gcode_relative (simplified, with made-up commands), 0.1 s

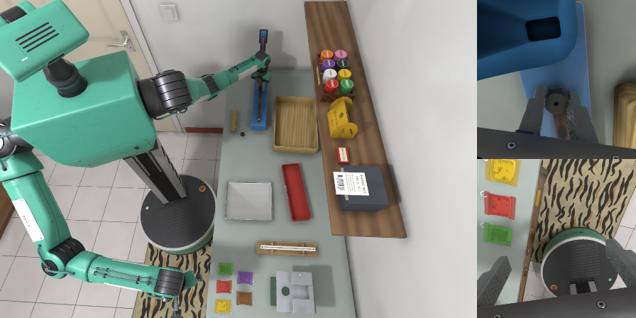R 570 74 196, 0 0 -100, 0 -100 0, 110. L -319 754 91, 0 0 -100, 69 72 0, 25. Base. Camera 678 285 1229, -45 13 -88, 35 94 -4

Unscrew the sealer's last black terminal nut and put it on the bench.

T2 G91 G1 X0.0 Y0.0 Z0.0 A-0.1 B-0.1 C11.6 S0.0
